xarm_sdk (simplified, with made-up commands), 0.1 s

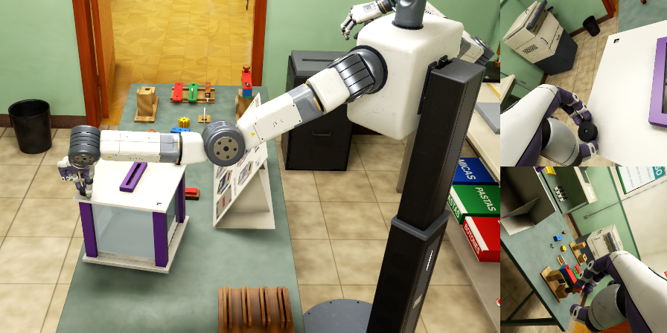R 429 -380 424, 42 -10 -90, 52 84 15, 22, tips 15 28 124, 24 65 125, 6 66 125, -10 41 66, -21 39 59. L 524 701 243, 0 -1 -100, -97 25 0, 31, tips 15 -24 124, 23 -70 125, 6 -69 125, -10 -43 56, -22 -42 51. Base. Camera -586 1364 1134, 54 -64 -54, -75 -66 5
right.set_servo_cartesian([428.7, -380.3, 423.8, 170.6, 24.1, 144.3])
right.set_gripper_position(195)
right.move_thumb(14.9, 28.3, 124.4)
right.move_index(23.9, 65.2, 125.2)
right.move_middle(6.0, 65.6, 124.9)
right.move_ring(-10.0, 40.7, 65.8)
right.move_little(-21.5, 39.3, 59.2)
left.set_servo_cartesian([524.0, 700.8, 242.5, -179.8, -0.6, -104.6])
left.set_gripper_position(273)
left.move_thumb(14.8, -23.5, 124.4)
left.move_index(23.4, -69.9, 125.4)
left.move_middle(6.0, -68.9, 125.0)
left.move_ring(-10.0, -42.7, 56.3)
left.move_little(-21.9, -41.6, 50.9)
base.move(0.0, 0.0, 0.0)

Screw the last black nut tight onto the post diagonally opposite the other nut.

right.set_servo_cartesian([428.7, -380.2, 423.8, 170.6, 24.1, 144.3])
right.set_gripper_position(197)
right.move_thumb(14.6, 27.5, 124.6)
right.move_index(23.9, 65.1, 125.2)
right.move_middle(5.9, 66.3, 124.9)
right.move_ring(-10.0, 40.6, 65.3)
right.move_little(-21.2, 39.3, 59.2)
left.set_servo_cartesian([523.8, 701.0, 242.1, -179.9, -0.6, -104.6])
left.set_gripper_position(358)
left.move_thumb(14.8, -19.5, 124.4)
left.move_index(23.5, -73.5, 125.1)
left.move_middle(6.5, -74.3, 125.0)
left.move_ring(-10.0, -40.7, 62.3)
left.move_little(-20.9, -39.6, 55.9)
